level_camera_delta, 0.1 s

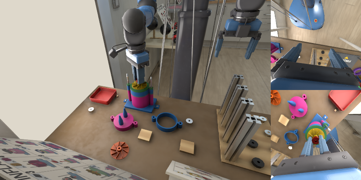R -12 317 499, 0 100 0, -48 0 88, 23. L 360 249 523, 0 100 0, 93 0 -36, 94. Base. Camera 462, -5 60 80, 100 8 0

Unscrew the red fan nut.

R500500501500448500496 L500500500 B500500500
